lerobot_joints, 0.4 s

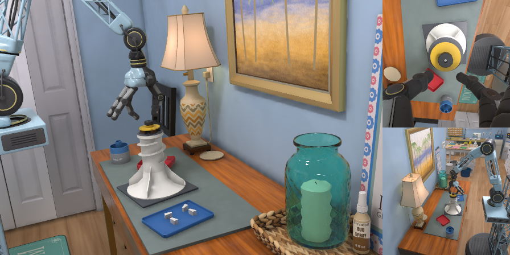R joints 3 14 -19 126 6 41 157, 524 -192 1078, 0 1 -100, -100 5 0, 48, tips 0 -40 176, 30 124 157, 0 32 178, -30 125 157. Torso joints 562. Camera -22 -1596 1414, 45 85 -26, 87 -49 -8
{"j1.pos": 3.1, "j2.pos": 14.2, "j3.pos": -18.8, "j4.pos": 125.7, "j5.pos": 6.2, "j6.pos": 40.5, "j7.pos": 157.0, "grip.pos": 32, "thumb_x.pos": 0.0, "thumb_y.pos": -39.7, "thumb_z.pos": 176.2, "index_x.pos": 30.3, "index_y.pos": 124.1, "index_z.pos": 156.9, "middle_x.pos": 0.0, "middle_y.pos": 31.9, "middle_z.pos": 178.1, "ring_x.pos": -30.3, "ring_y.pos": 124.9, "ring_z.pos": 156.8, "t1.pos": 562.0}

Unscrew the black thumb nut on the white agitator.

{"j1.pos": 3.7, "j2.pos": 14.3, "j3.pos": -21.5, "j4.pos": 123.5, "j5.pos": 6.3, "j6.pos": 43.0, "j7.pos": 162.0, "grip.pos": 28, "thumb_x.pos": 0.0, "thumb_y.pos": -34.4, "thumb_z.pos": 176.2, "index_x.pos": 30.3, "index_y.pos": 125.1, "index_z.pos": 156.9, "middle_x.pos": 0.0, "middle_y.pos": 31.1, "middle_z.pos": 178.2, "ring_x.pos": -30.3, "ring_y.pos": 123.9, "ring_z.pos": 156.8, "t1.pos": 562.0}
